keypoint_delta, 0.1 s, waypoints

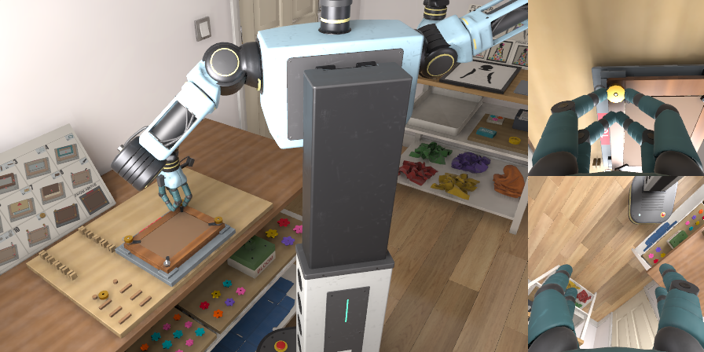R 462 479 1301, 0 100 0, -99 0 -14, 112, tips 19 -66 131, 19 66 131, -19 66 131, -19 -66 131. L -303 829 1118, 0 100 0, 78 0 -62, 18, tips 19 17 130, 19 -17 130, -19 -5 130, -19 5 130. Base. Camera 904, -2 55 83, 100 4 0

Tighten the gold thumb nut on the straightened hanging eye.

R500500500t500500500i500500500m500500500r500500500 L500500500488500510511500492t500486495i500522490m500521488r500479488 B501499499
